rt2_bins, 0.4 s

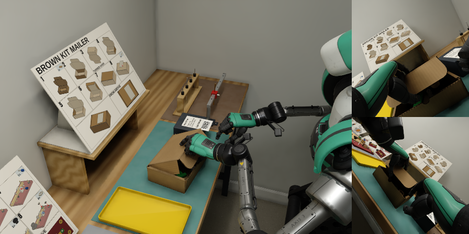R 410 -116 96, 52 23 -82, 71 43 57, 17, tips 15 24 125, 15 69 126, 6 43 74, -10 41 66, -21 39 60. L 494 16 111, 56 -20 -80, -80 12 -59, 44, tips 15 -7 126, 15 -86 127, 6 -46 63, -10 -43 56, -22 -42 51. Base. Camera 205 873 871, 31 -77 -56, -93 -38 1

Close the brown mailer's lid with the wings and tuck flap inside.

0 131 162 121 123 151 166 210 128 128 128 128 128 128 128 128 128 128 128 128 128 128 128 128 128 128 128 128 128 182 128 121 128 129 136 127 128 129 128 128 128 128 129 128 129 128 128 128
